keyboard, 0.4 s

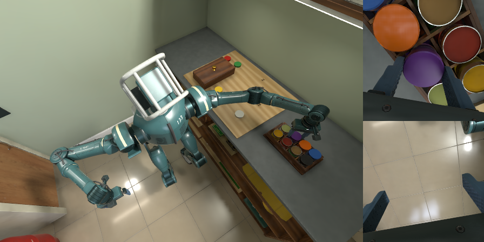R -423 914 87, -1 100 0, 87 1 50, 110. L 557 878 396, 0 100 -5, -97 1 26, 56. Base. Camera 947, -8 86 51, 100 10 0

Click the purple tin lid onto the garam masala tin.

L> f12 i1 l1 x14
